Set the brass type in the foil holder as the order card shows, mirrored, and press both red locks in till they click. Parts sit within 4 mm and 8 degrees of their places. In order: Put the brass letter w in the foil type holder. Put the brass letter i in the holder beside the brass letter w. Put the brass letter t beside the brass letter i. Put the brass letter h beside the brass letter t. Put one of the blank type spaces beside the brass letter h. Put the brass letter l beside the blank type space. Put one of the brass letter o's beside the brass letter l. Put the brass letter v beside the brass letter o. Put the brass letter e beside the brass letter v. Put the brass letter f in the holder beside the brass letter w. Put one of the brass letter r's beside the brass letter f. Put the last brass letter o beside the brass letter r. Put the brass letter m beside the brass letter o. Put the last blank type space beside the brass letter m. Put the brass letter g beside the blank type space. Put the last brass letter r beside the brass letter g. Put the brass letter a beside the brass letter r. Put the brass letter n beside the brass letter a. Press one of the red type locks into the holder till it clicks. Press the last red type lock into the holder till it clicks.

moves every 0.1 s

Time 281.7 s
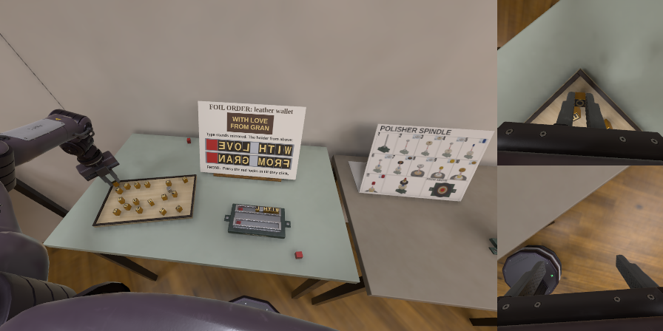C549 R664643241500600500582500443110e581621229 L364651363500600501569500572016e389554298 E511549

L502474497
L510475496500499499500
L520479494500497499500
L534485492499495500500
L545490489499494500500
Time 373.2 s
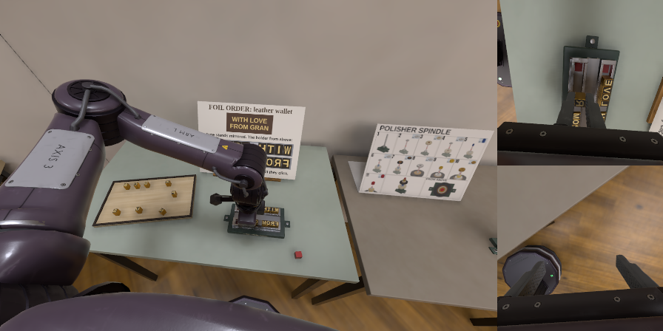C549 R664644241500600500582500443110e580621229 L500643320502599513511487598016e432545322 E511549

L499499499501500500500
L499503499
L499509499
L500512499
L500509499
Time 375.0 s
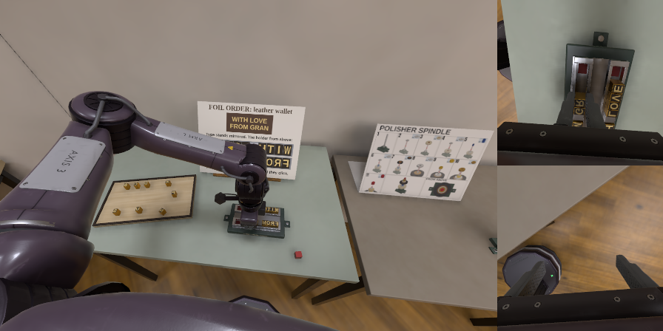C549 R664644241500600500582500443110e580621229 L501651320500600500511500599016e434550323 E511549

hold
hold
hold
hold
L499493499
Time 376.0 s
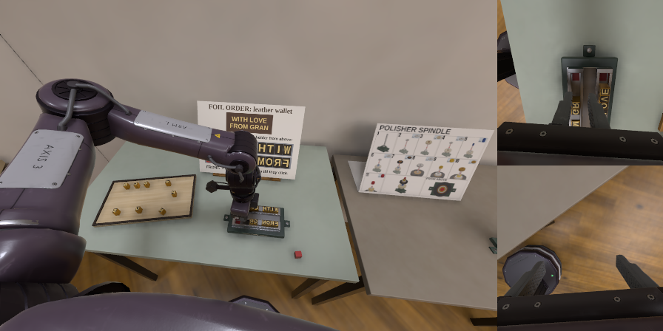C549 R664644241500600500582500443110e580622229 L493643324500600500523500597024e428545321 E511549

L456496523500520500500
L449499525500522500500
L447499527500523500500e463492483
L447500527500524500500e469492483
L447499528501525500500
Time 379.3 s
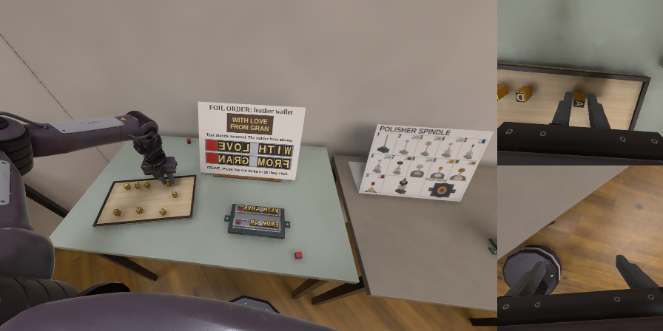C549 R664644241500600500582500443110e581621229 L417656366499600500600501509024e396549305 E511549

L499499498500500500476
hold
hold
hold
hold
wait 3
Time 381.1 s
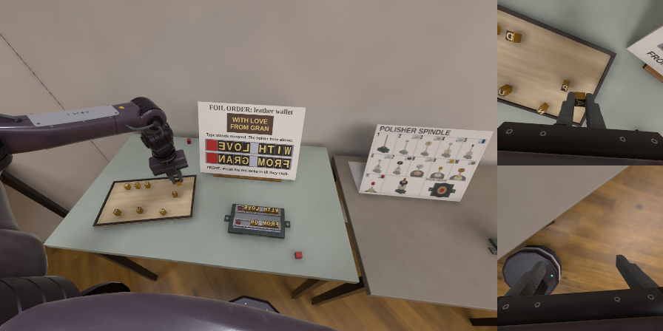C549 R664644241500600500582500443110e581621229 L436641355499600500591500541016e392544301 E511549

L550499471500476499500
L549499471499475500500
L549500470499475500500
L550500470500475499500
L549499471501476499500
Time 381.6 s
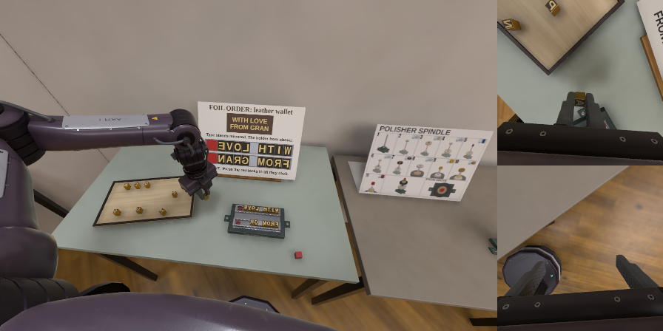C549 R664644241500600500582500443110e581621229 L463640339500600500563500577016e400546308 E511549

L549499471501476499500e531501520
L550500471502475499500e536495521
L549500473504475499500e539495520
L544501475506477498500e539501517
L539503477506480497500
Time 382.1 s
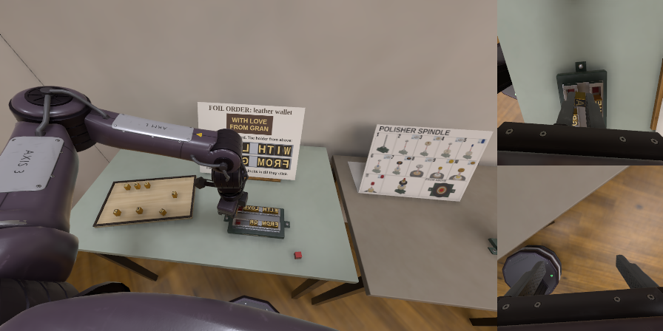C549 R664645241500600500582500443110e580622229 L489642324500600508524492597016e419546318 E511549

L529506483506485497500
L519509489505490498500e526504507
L509506495503495499500e515498503
Re502503500 Le505498501
hold
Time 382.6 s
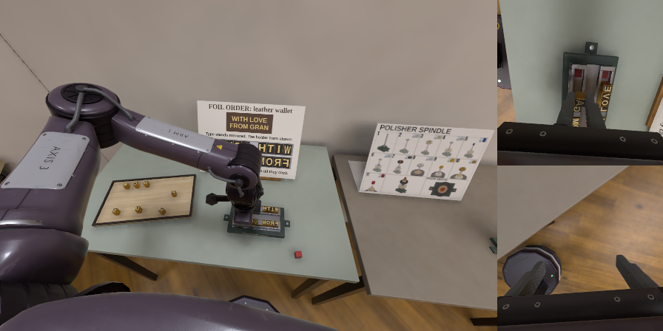C549 R664644241500600500582500443110e580622229 L497643320501599514511486598016e429547321 E511549

hold
hold
L499499499
L498499499
hold
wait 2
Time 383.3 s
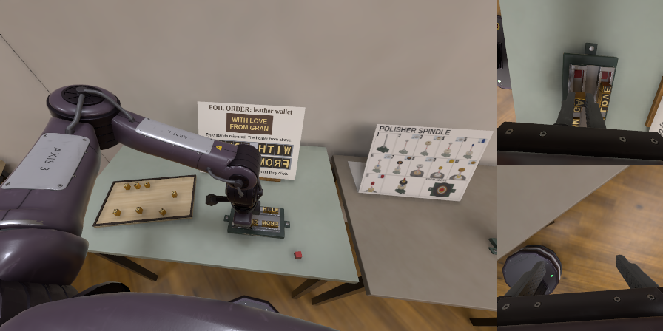C549 R664644241500600500582500443110e580622229 L497644320501599514511486598016e429547322 E511549

L499506499
L499512499
L499511499
L499506499500500499500
L499503497
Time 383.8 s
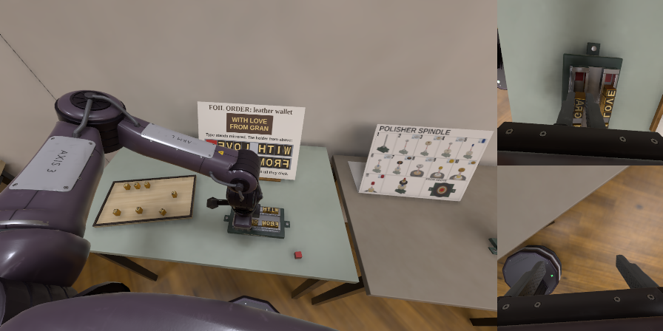C549 R664644241500600500582500443110e580622229 L497648320501599514511486598016e430549322 E511549

L499502496
L500502497497500500500
L500503499492500501500
L501505500490500501500
L501506500491500501500
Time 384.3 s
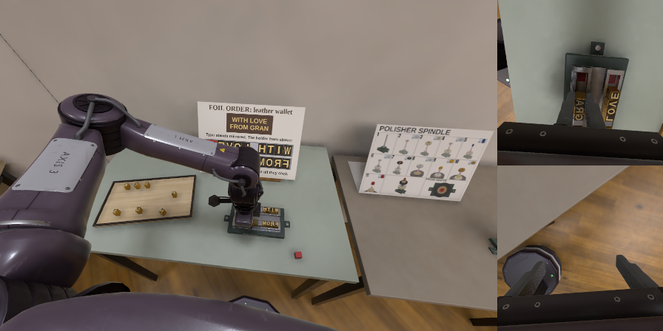C549 R664644241500600500582500443110e580622229 L497650320501600505511495599016e430551322 E511549

L500503500
hold
hold
L499500500500500500510
L499500500500500500508
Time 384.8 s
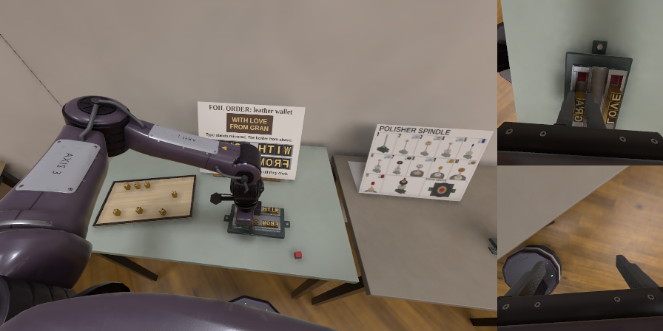C549 R664644241500600500582500443110e580622229 L498651320500600500511500599016e431552322 E511549

hold
hold
hold
hold
L498493499
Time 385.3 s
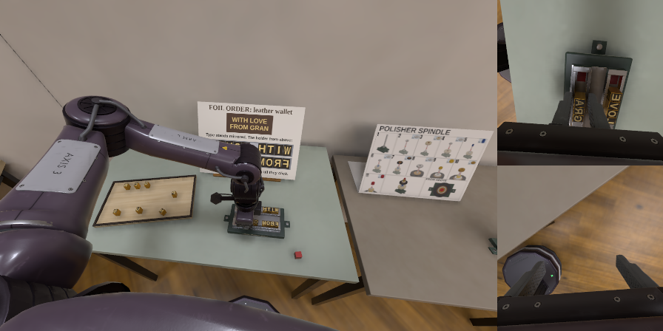C549 R664644241500600500582500443110e580622229 L498651320500600500511500599024e431552322 E511549

L498483499
L494479499
L487484501500502500500e488488497
L475490503500503500500e479488494
L463494505500505500500e465493489
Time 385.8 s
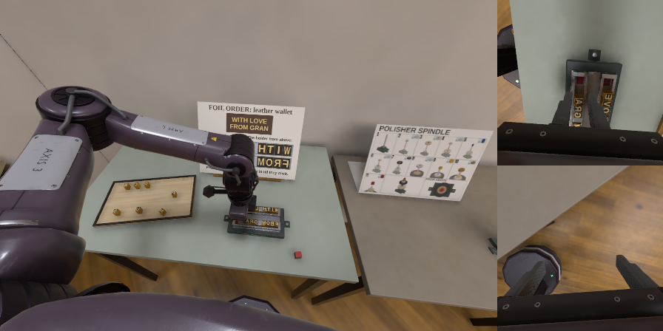C549 R664644241500600500582500443110e580622229 L492644321500600501513500599024e424546320 E511549

L452496507500506500500e458496484
L445498507500507500500e453496478
L443499508500507500500
L442501507500507500500
L443499508500507500500
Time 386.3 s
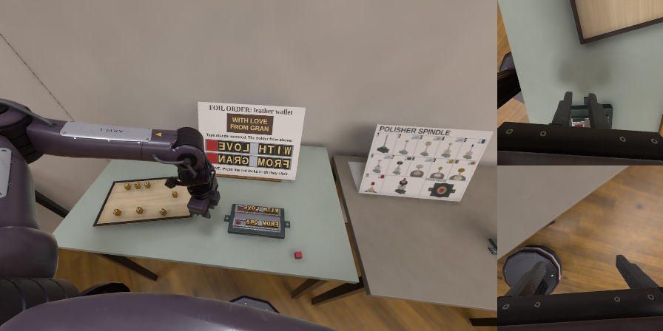C549 R664644241500600500582500443110e581622229 L464643326500600501526499597024e398545307 E511549

L443500508500508501500
L443500509500508501500
L443500508500507500500
L446501507500507500500
L450504507500507501500
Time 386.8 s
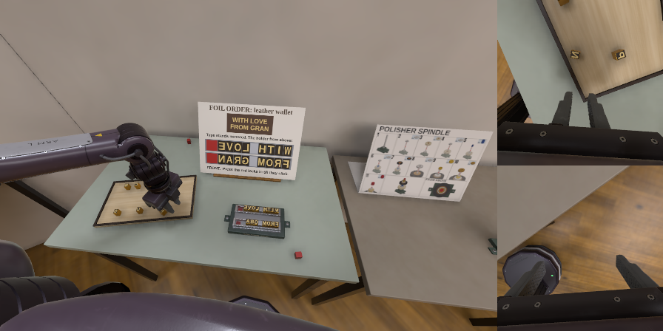C549 R664644241500600500582500443110e581622229 L433643331501600500539500592024e380548286 E511549

L459508506500505501500
L471513504500503500500
L483512502500502500500
hold
L499500499
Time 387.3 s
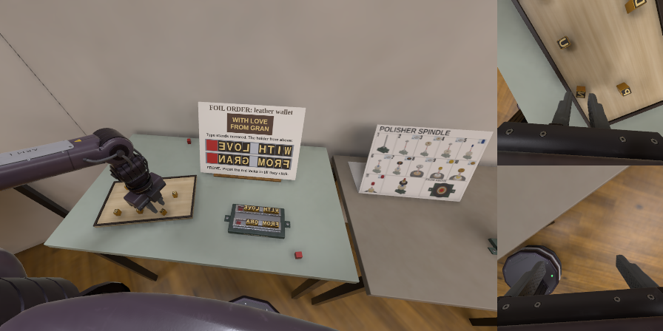C549 R664644241500600500582500443110e581622229 L419648333500600499545500589024e377550280 E511549

hold
hold
hold
hold
L501500500
hold
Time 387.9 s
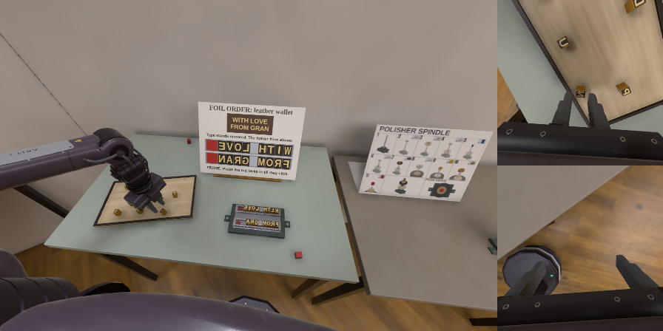C549 R664644241500600500582500443110e581622229 L419648333500600500545500589024e377550280 E511549

hold
L500499499
hold
L500501499
L500508499500501500500
L500515499
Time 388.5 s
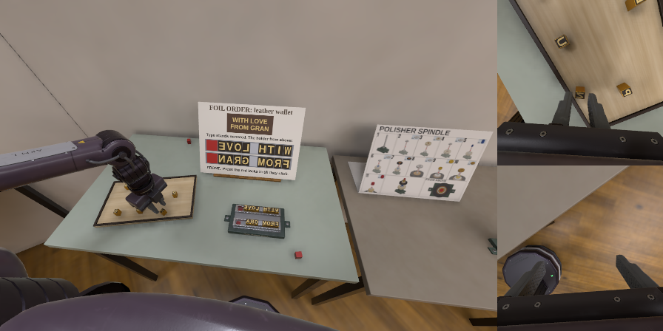C549 R664644241500600500582500443110e581622229 L420651334500600500545500589024e377551281 E511549

L500517499
L500514499
L499508499
hold
hold
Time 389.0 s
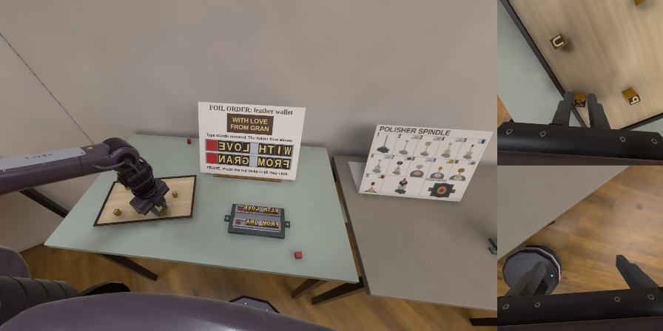C549 R664644241500600500582500443110e581622229 L419656333500600500545500589024e378551283 E511549

L500499499501500500476
hold
hold
hold
hold
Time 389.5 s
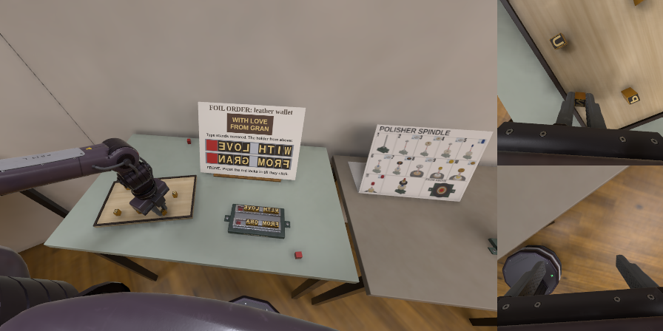C549 R664644241500600500582500443110e581622229 L420656333500600500545500589016e378552283 E511549

hold
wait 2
L500492499
L500485499
L500478499
L501475498
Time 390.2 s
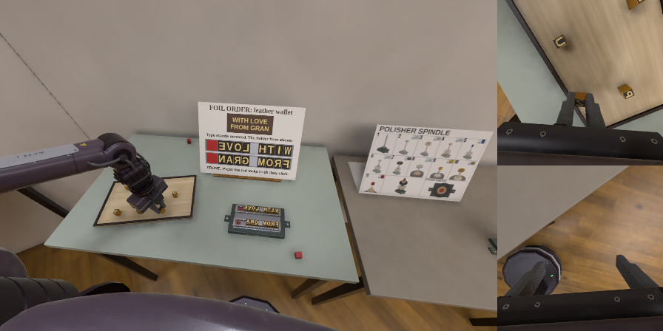C549 R664644241500600500582500443110e581622229 L420650333500600501545500589016e377551281 E511549

L509476497500499500500
L520480496499498500500
L534485494499496500500
L547490491500493500500e517492528
L556495489500492500500e523491536
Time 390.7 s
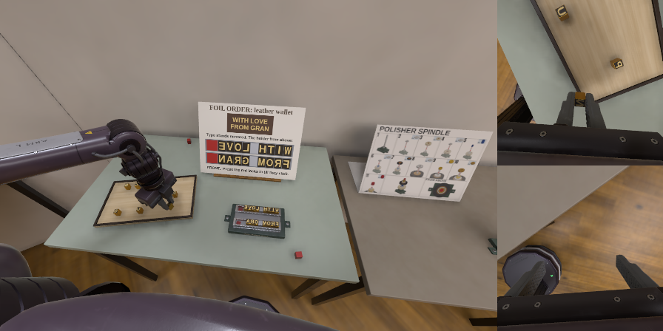C549 R664644241500600500582500443110e581622229 L434641331500600500539500592016e381548287 E511549

L561498488500492500500e529493541
L563500487500491500500e537495544
L563500488501490499500e542497542
L563499489503491498500e546500538
L562499489505491498500e548501534
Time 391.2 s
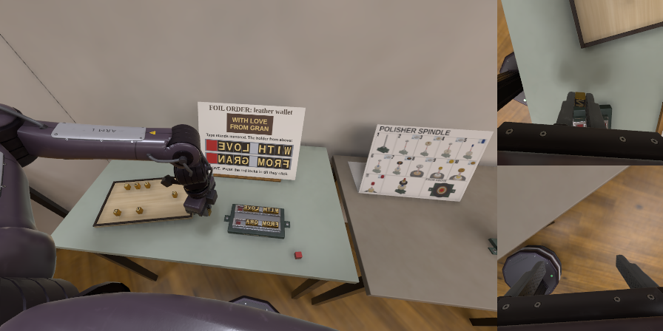C549 R664644241500600500582500443110e581622229 L468640325500600502523498597016e401546309 E511549

L556501490505492498500e551503529
L550504492506493498500
L537507494506494498500
L524508496505496499500
L511505498504498499500
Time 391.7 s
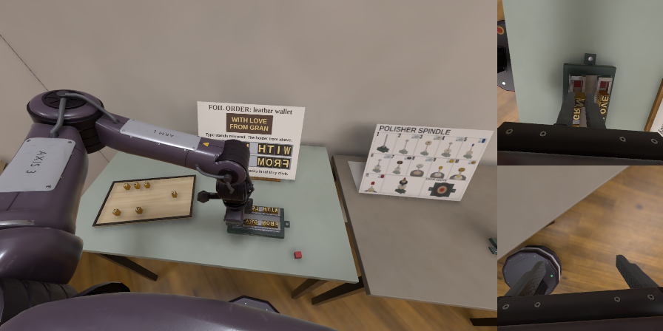C549 R664644241500600500582500443110e580621229 L492643321501599513511487599016e423548320 E511549

hold
hold
hold
hold
hold
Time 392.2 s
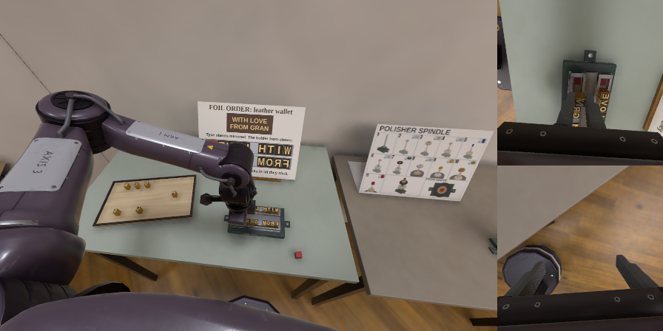C549 R664644241500600500582500443110e580622229 L493644321502599514511486598016e425549320 E511549

hold
L498499500
hold
hold
hold
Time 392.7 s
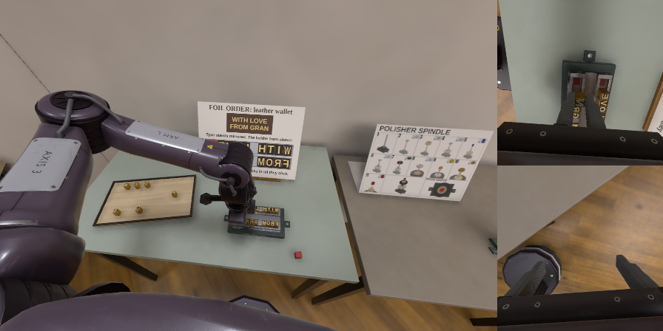C549 R664644241500600500582500443110e580621229 L493643321502599514511486598016e424548320 E511549

L499507499
L499513498
L499511498
L500506499
L499503497
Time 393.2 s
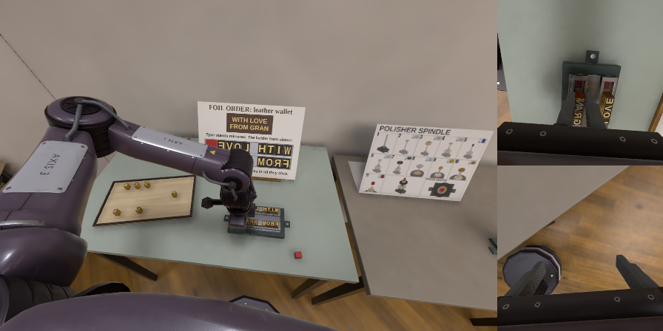C549 R664644241500600500582500443110e580621229 L493648321502599514511486598016e425551321 E511549

L499502496499500500500
L499502498496500501500
L500504499492500501500
L501505500491500501500
L501505500492500500500
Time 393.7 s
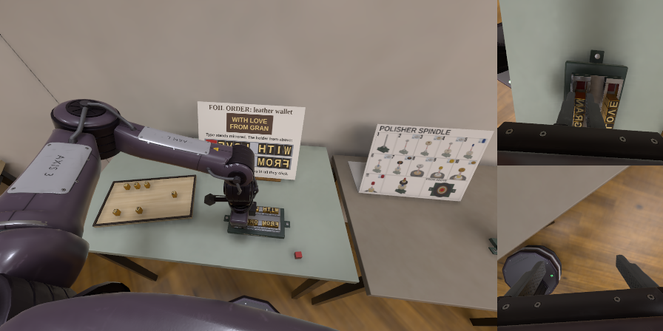C549 R664644241500600500582500443110e580621229 L494651320500600503511497599016e426553321 E511549

L500503500495500500500
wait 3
L499500500500500500510
L499500500500500500508
hold
hold
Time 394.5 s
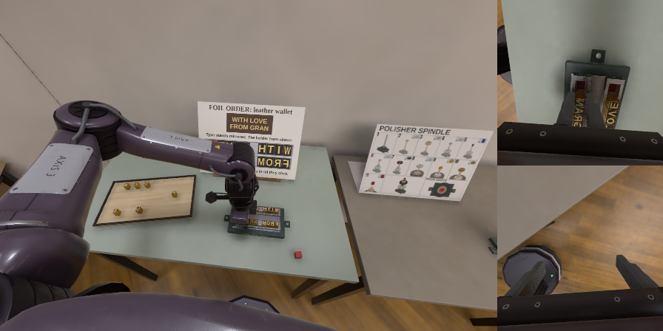C549 R664644241500600500582500443110e580622229 L494651321500600500511500599016e426553321 E511549

hold
hold
L499494499
L499483499e498488500
L502479497500500500508e502483501
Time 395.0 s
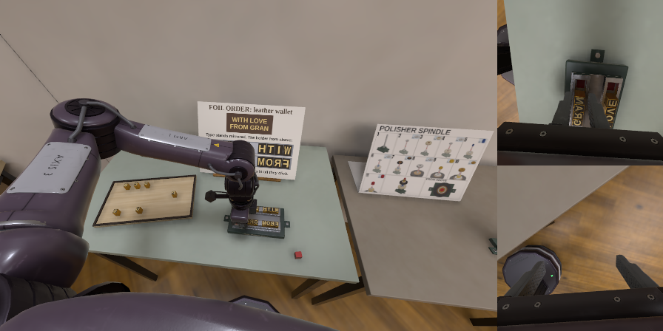C549 R664644241500600500582500443110e580621229 L494648321500600500511500599024e426551321 E511549

L509485493500499500500e513485502
Re501500500 L519491488500498500500e523489504
L529493483500497500500e532497505
L538495479500496500500e541499505
L542499475500495500500e550495502
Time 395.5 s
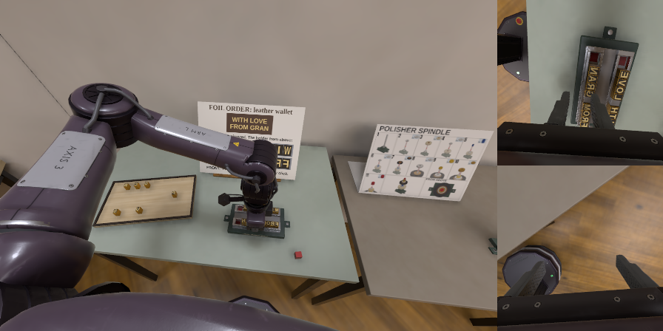C549 R664644241500600500582500443110e580622229 L507643314499600500506500600032e440547323 E511549

L545499474500495499500e550494499
L545499473500495499500e553495494
L543502474500495500500e551496491
L539507478500496500500e546503489
L531514482500497499500e535511490
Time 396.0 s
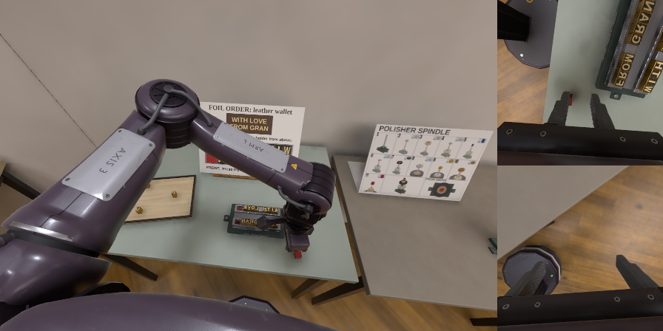C549 R664644241500600500582500443110e580622229 L531645300499600500497500600032e467545320 E511549

L522521487500498499500
L512520491500499499500
L504509496
hold
hold
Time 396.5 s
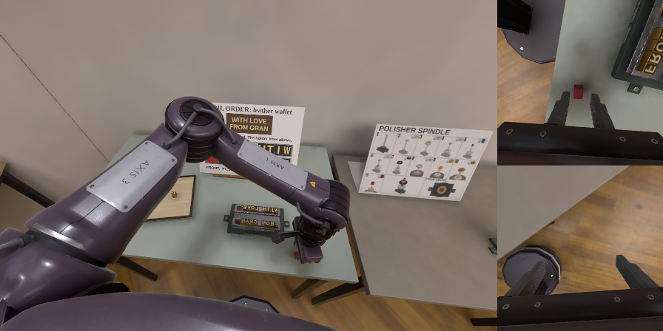C549 R663644241500600500582500443110e580622229 L538652296500600500495500600032e474550317 E511549

hold
hold
L500508498
L501516497
L500517497
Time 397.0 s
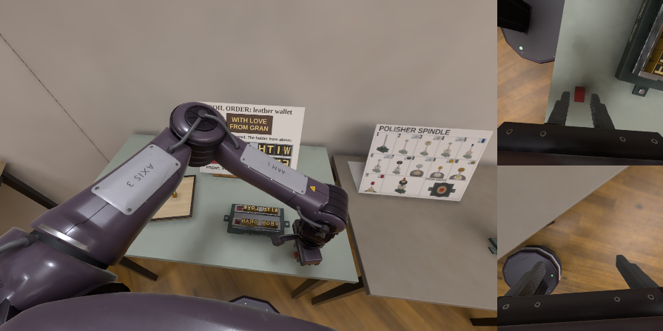C549 R664644241500600500582500443110e580622229 L538656296500600500495500600032e476552316 E511549

L499513499
L499507500
hold
hold
L499499498500500500468
L499499499
